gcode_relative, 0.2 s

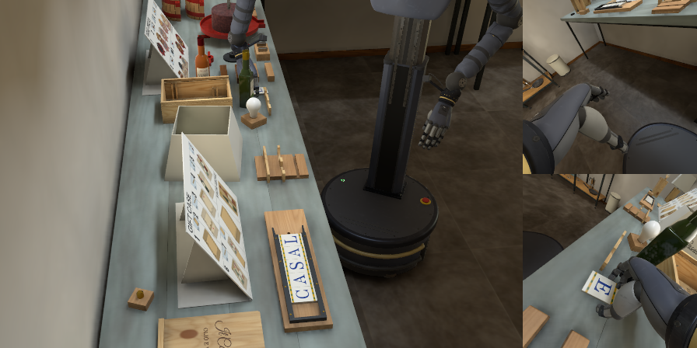R 154 -541 794, -11 16 -98, 81 58 1, 38, tips 16 8 124, 15 79 125, 6 44 74, -10 40 66, -22 39 59. L 187 150 772, 4 -31 -95, -99 -11 -1, 96, tips 15 12 123, 21 -106 124, 4 -106 125, -12 -107 122, -28 -104 102. Base. Camera 2064 299 1960, -73 -31 -61, -39 92 0

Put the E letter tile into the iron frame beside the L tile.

T1 G91 G1 X-0.7 Y0.1 Z-0.6 A0.0 B0.0 C0.0 S19.2
T1 M100 (thumb) -0.2 5.3 0.2
T1 M100 (index) -0.1 5.7 0.1
